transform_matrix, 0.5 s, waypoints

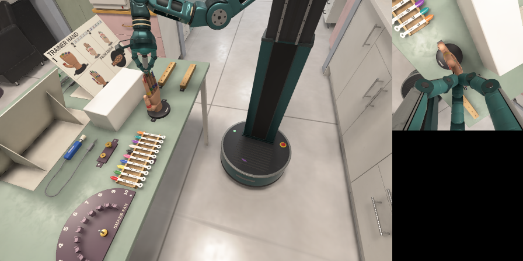R 405 -477 1110, 3 -22 -97, -81 -58 11, 0, tips 0 -6 152, 7 4 153, -7 4 152. Base. Camera 922 9 1556, -54 -30 -79, -41 91 -7
matrix: 0.589 -0.808 0.028 0.405 -0.784 -0.580 -0.221 -0.477 0.195 0.108 -0.975 1.110; gripper: 0.000; thumb: 0.000 -0.006 0.152; index: 0.007 0.004 0.153; middle: -0.007 0.004 0.152
base: 0.000 0.000 0.000

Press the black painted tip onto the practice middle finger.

matrix: 0.589 -0.808 0.029 0.405 -0.784 -0.579 -0.224 -0.478 0.198 0.109 -0.974 1.110; gripper: 0.002; thumb: 0.000 -0.009 0.151; index: 0.009 0.006 0.152; middle: -0.008 0.005 0.151
